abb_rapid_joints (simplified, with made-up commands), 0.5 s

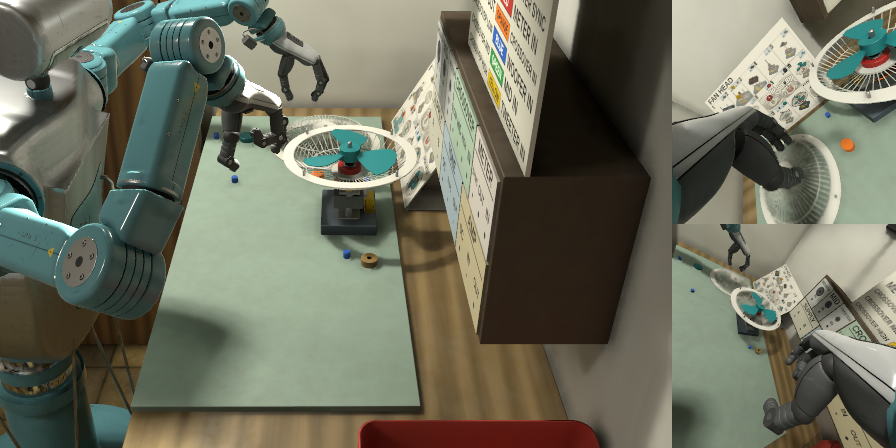R joints 113 44 -49 107 98 -98 23, 468 -164 1145, 0 0 -100, 71 71 0, 40, tips 15 9 115, 15 84 117, 6 44 74. L joints 98 85 -67 112 77 -74 32, 514 433 981, 1 0 -100, -100 -8 -1, 38, tips 15 -20 124, 24 -73 125, 6 -73 125. Torso joints 191. Base. Camera 573 -1144 1671, 1 84 -54, 100 -1 1
T_ROB_R: MoveAbsJ [113.5,44.3,-49.5,107.1,98.1,-98.0,22.6], v10, fine, tool0;
T_ROB_R: g_MoveTo 39.8;
T_ROB_R: Set_thumb [15.3,9.2,115.2];
T_ROB_R: Set_index [14.8,84.5,116.7];
T_ROB_R: Set_middle [6.0,43.6,74.4];
T_ROB_L: MoveAbsJ [97.9,85.1,-66.7,111.8,76.9,-74.3,31.8], v10, fine, tool0;
T_ROB_L: g_MoveTo 37.9;
T_ROB_L: Set_thumb [15.4,-20.4,124.0];
T_ROB_L: Set_index [23.7,-73.4,125.3];
T_ROB_L: Set_middle [6.0,-73.2,125.0];
Set_torso [191.0];
Set_base [0.0,0.0,0.0];

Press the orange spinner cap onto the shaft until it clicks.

T_ROB_R: g_MoveTo 39.3;
T_ROB_R: Set_thumb [15.1,9.3,115.2];
T_ROB_R: Set_middle [6.0,43.6,74.3];
T_ROB_L: MoveAbsJ [89.8,82.3,-71.5,116.1,64.0,-68.8,47.4], v200, fine, tool0;
T_ROB_L: g_MoveTo 37.8;
T_ROB_L: Set_thumb [15.6,-20.0,124.0];
T_ROB_L: Set_index [23.7,-72.4,124.8];
T_ROB_L: Set_middle [6.0,-72.4,124.6];
Set_base [0.0,-0.1,0.0];
